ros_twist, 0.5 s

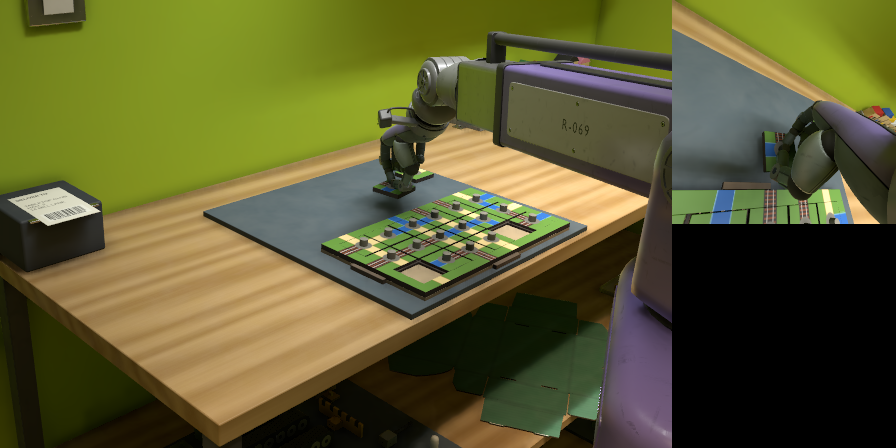R 498 -510 43, -1 0 -100, 65 -76 -1, 0, tips 18 36 104, 19 58 104, 6 34 80, -8 30 73, -17 31 64. Camera 172 699 517, 30 -87 -40, -94 -35 4

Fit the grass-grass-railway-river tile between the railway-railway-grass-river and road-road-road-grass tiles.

twist: {linear: {x: -0.174, y: 0.033, z: 0.004}, angular: {x: 0.00, y: -0.01, z: -1.48}}
gripper: {position: 0.000}
thumb: {thumb_x: 0.000, thumb_y: 0.000, thumb_z: 0.000}
index: {index_x: 0.000, index_y: 0.000, index_z: 0.000}
middle: {middle_x: 0.000, middle_y: 0.000, middle_z: -0.002}
ring: {ring_x: 0.000, ring_y: 0.000, ring_z: -0.004}
little: {little_x: 0.000, little_y: 0.000, little_z: 0.000}
